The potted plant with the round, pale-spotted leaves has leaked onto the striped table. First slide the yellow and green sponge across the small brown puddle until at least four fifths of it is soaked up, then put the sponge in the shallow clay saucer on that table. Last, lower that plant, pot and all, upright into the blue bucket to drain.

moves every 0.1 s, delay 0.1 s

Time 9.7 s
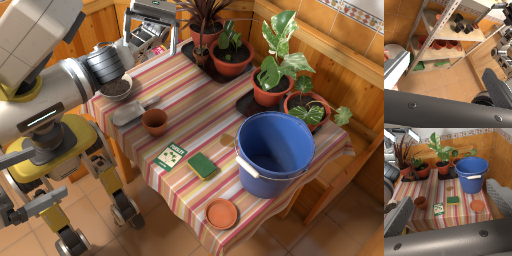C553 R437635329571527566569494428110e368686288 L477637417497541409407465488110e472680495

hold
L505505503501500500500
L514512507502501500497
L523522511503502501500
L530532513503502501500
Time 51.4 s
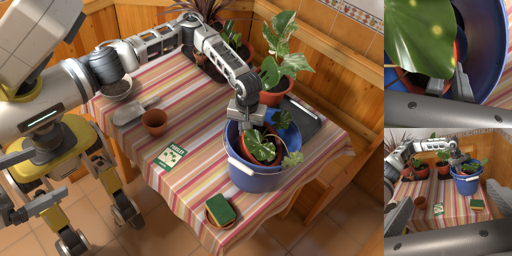C553 R437635329570527566569494428110e368686287 L547721411508600496406509533013e502662474

L502518499502499502500
L501515498502500502500
L501513499502500502500
L501507500
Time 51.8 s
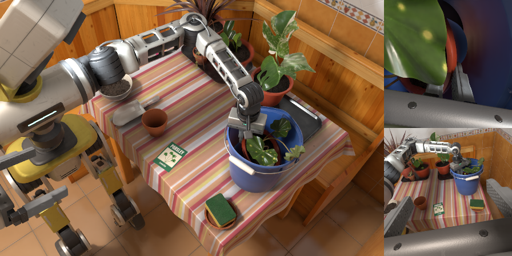C553 R437635329571527566569494428110e368686287 L548730411506600497406506533013e504662471

L500501500502500501500
hold
hold
L498499501502500503507
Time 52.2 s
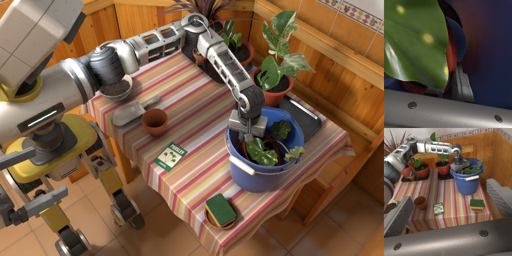C553 R437635329570527566569494428110e368686287 L549731411504600498406505533013e505661469

L495501501503500506500
L494502501503500507500
L493505500502500508507
L493505501502500509500
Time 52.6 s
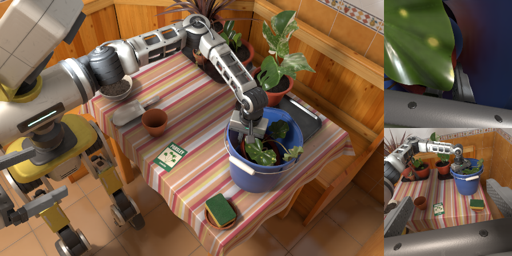C553 R437635329571527566569494428110e368686287 L547732411497600501406497533013e507661467

L494508502503501509507
L494510502504501508500
L495510503504500508507
L496510503503500508507
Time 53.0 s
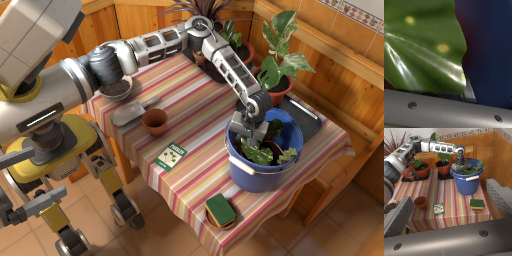C553 R437635329571527566569494428110e368686288 L544734411486599504407486533015e509660463

L498509502503500506507
L499507501502500504500
L500504500501500501507
L501502500500501500507
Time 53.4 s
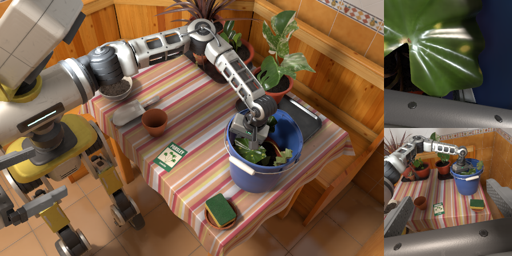C553 R437635329571527566569494428110e368686287 L543736412478597507408477531014e510660460

L501502500
hold
hold
hold
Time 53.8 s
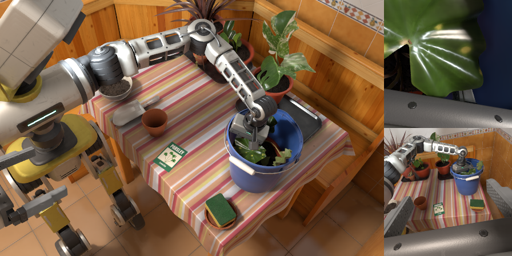C553 R437635329571527566569494428110e368686287 L543736412478597507408477532014e511660459

L501494500499501498512
L502486499498500495515
L502478497497500493500
L502474496497500492500
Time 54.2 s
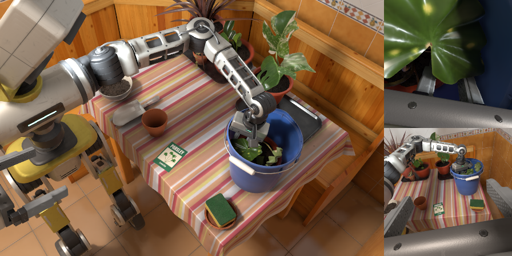C553 R437635329570527566569494428110e368686287 L544732411483598506407482532029e510660461

L503470495497500491500
L503467495497500490500
L501464494497500490500
L500461493497500490509
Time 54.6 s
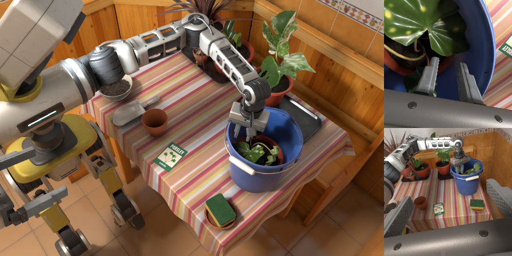C553 R437635329570527566569494428110e368686287 L545719409497600501406496533029e506660467

L497459493496500489500
L494460495496500487519
L490466497496500486500
L487472498495500486519
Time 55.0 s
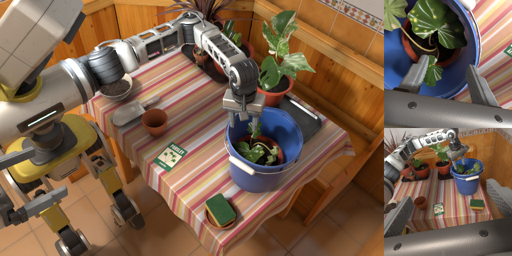C553 R437635329570527566569494428110e368686287 L543702406514599495407515533057e504660472

L485475498495500486500
L485477499495500487509
L488482499496500489500
L492488500498500493500
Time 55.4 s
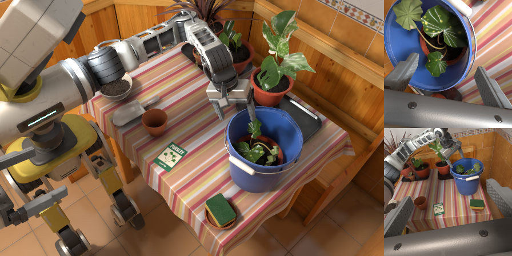C553 R437635329570527566569494428110e368686287 L537691406534593488412536531085e499663477

L496494500499500497500
hold
L500500500500500500500
hold
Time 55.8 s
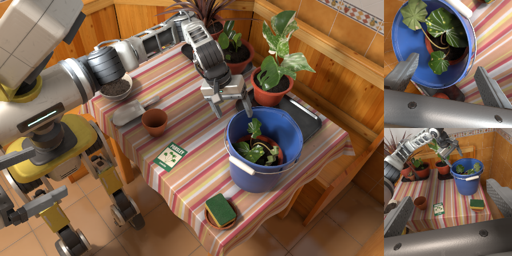C553 R437635329570527566569494428110e368686287 L535689406538591486414541530085e498664479

hold
hold
hold
hold
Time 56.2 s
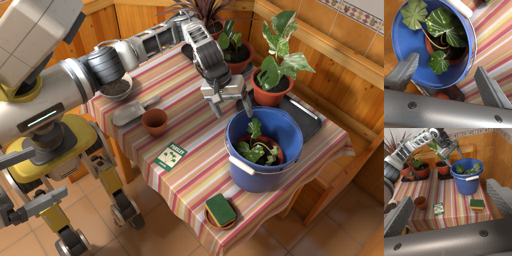C553 R437635329571527566569494428110e368686287 L535689406538591487414541530085e498664479

hold
hold
hold
hold
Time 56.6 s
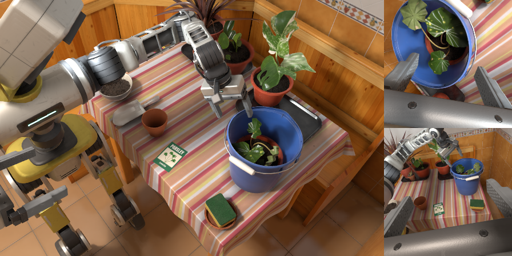C553 R437635329571527566569494428110e368686287 L535689406538591487414541530085e498664479

hold
hold
hold
hold
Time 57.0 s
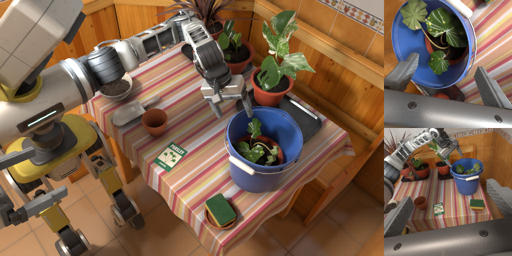C553 R437635329571527566569494428110e368686287 L535689406538591487414541530085e498664479

done
